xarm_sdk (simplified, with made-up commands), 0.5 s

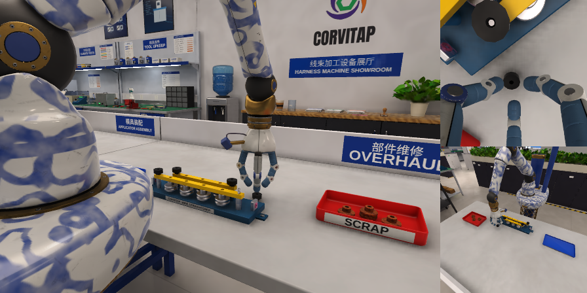R 512 -111 864, 0 1 -100, 92 39 1, 30, tips 0 -23 146, 20 11 146, -20 12 147. Base. Camera -94 -361 1111, 84 50 -22, 52 -86 0
arm.set_servo_cartesian([511.9, -110.7, 864.0, 179.7, -0.2, 112.8])
arm.set_gripper_position(181)
arm.move_thumb(0.0, -22.9, 146.1)
arm.move_index(20.2, 11.3, 146.0)
arm.move_middle(-19.8, 12.3, 146.5)
base.move(0.0, 0.0, 0.0)

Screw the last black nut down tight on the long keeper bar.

arm.set_servo_cartesian([510.2, -112.9, 838.4, 179.6, -0.1, 112.7])
arm.set_gripper_position(215)
arm.move_thumb(0.0, -25.9, 146.1)
arm.move_index(22.2, 13.3, 146.0)
arm.move_middle(-22.8, 13.3, 146.5)
